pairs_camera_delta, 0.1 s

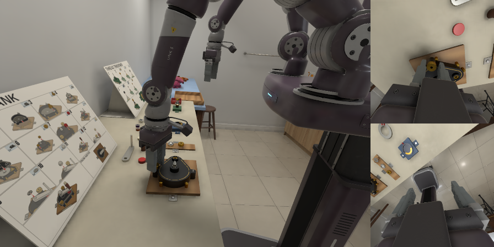R 121 -219 881, -7 92 39, 40 -33 86, 94. L -89 121 559, -8 92 39, 45 -32 84, 32. Base. Camera 387, 7 -92 -38

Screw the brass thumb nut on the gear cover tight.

R: position x=+0 y=+0 z=+0 | L: position x=+0 y=+0 z=+0 rotation rx=+2.1 ry=-26.0 rz=-11.5 | base forward=+0 left=+0 turn_left=+0.0
